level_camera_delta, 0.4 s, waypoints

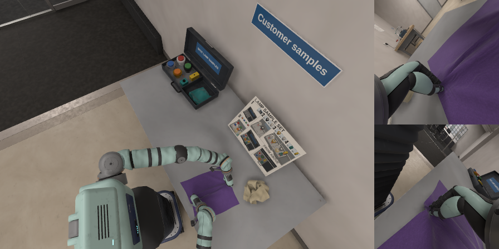R 23 1194 66, -1 100 1, -45 -1 89, 0, tips 13 35 105, 19 43 106, 3 43 105. L 227 1194 169, 1 100 -1, -45 1 89, 0, tips 11 -34 105, 14 -45 106, 3 -45 105. Base. Camera 1207, -1 90 44, 100 2 0

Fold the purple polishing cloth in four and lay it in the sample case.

R501498500500500500500t502519492i496487494m501496498 L500497501500500500500t503482493i502514494m500505497 B500500500
